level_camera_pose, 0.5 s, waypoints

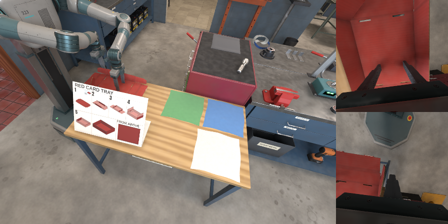R -469 827 1098, 9 99 -4, 27 2 96, 0. L -298 835 910, 0 100 0, 26 0 97, 80. Base. Camera 1650, 6 78 62, 100 -8 0
R383707524509599496527502596000 L425709477500600500526500597080 B500500500

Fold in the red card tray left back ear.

R377704514509599496527502596000 L426710478500600500526500597080
